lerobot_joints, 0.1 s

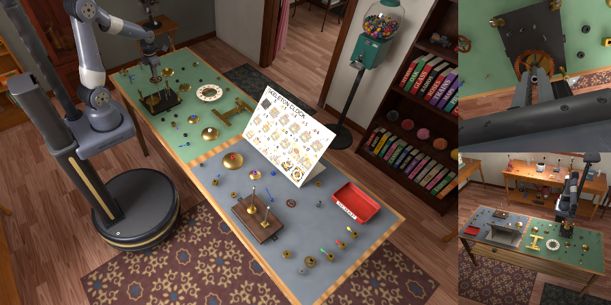R joints -16 20 104 1 56 13, 402 122 204, -1 0 -100, 4 -100 0, 11. Torso joints 577. Base. Camera -62 -1179 1099, 38 52 -77, 80 -60 -1
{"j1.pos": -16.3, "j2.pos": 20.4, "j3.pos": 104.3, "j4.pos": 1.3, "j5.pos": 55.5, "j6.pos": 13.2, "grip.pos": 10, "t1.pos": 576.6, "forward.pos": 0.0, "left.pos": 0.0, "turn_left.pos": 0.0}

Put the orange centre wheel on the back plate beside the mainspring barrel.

{"j1.pos": -16.4, "j2.pos": 21.7, "j3.pos": 105.3, "j4.pos": 1.4, "j5.pos": 53.3, "j6.pos": 13.3, "grip.pos": 6, "t1.pos": 576.6, "forward.pos": 0.1, "left.pos": 0.0, "turn_left.pos": 0.0}
